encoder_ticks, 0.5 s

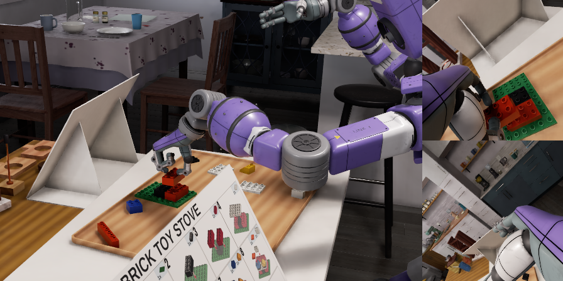R joints 76 71 3 116 -83 62 -91, 496 -248 417, 28 94 -21, 94 -31 -12, 96, tips 15 -12 123, 21 106 124, 4 106 125, -13 107 122. L joints 106 44 -66 84 59 -70 31, 660 214 79, -3 1 -100, -99 13 3, 12, tips 18 -29 106, 18 -66 108, 7 -45 62, -10 -42 56. Torso joints 324. Base. Camera 190 1570 680, 25 -91 -33, -96 -28 3
2916,2859,2083,3364,1105,2756,1017,96,15,-12,123,21,106,124,4,106,125,-13,107,122,3259,2545,1300,3008,2720,1249,2396,12,18,-29,106,18,-66,108,7,-45,62,-10,-42,56,324,0,0,2048

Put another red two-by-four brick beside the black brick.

2915,2859,2084,3364,1106,2756,1016,96,15,-12,123,21,106,124,4,106,125,-13,107,122,3275,2370,1271,2716,2748,1362,2235,0,18,-38,102,19,-57,103,7,-45,62,-10,-43,56,324,0,0,2048
